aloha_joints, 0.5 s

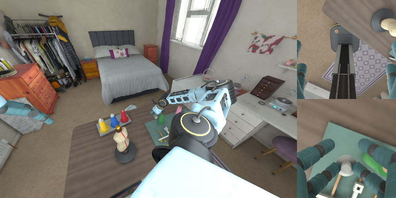R joints 89 109 -124 101 78 -34 102, 333 -572 155, 35 -10 -93, -25 -97 1, 29, tips 19 -22 131, 19 23 131, -19 15 131, -19 -16 130. L joints 129 6 -100 72 -53 97 -25, 452 -14 547, 0 0 -100, 0 -100 0, 112, tips 19 66 131, 19 -66 131, -19 -66 131, -19 66 131. Torso joints 930. Base. Head -60 39. Camera 108 -65 771, 38 -67 -64, -87 -50 1
[2.243, 0.108, -1.748, 1.254, -0.917, 1.695, -0.445, 1.00, 0.019, 0.066, 0.131, 0.019, -0.066, 0.131, -0.019, -0.066, 0.131, -0.019, 0.066, 0.131, 1.547, 1.911, -2.162, 1.763, 1.354, -0.592, 1.775, 0.26, 0.019, -0.022, 0.131, 0.019, 0.023, 0.131, -0.019, 0.015, 0.131, -0.019, -0.016, 0.130, 0.930, 0.000, 0.000, 0.000, -1.051, 0.689]

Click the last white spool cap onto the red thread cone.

[2.245, 0.109, -1.747, 1.256, -0.916, 1.696, -0.444, 1.00, 0.019, 0.066, 0.131, 0.019, -0.066, 0.131, -0.019, -0.066, 0.131, -0.019, 0.066, 0.131, 1.563, 1.519, -2.096, 1.561, 1.490, -0.657, 1.761, 0.26, 0.019, -0.022, 0.131, 0.019, 0.023, 0.131, -0.019, -0.002, 0.124, -0.019, 0.001, 0.123, 0.929, 0.000, 0.000, 0.000, -1.050, 0.690]
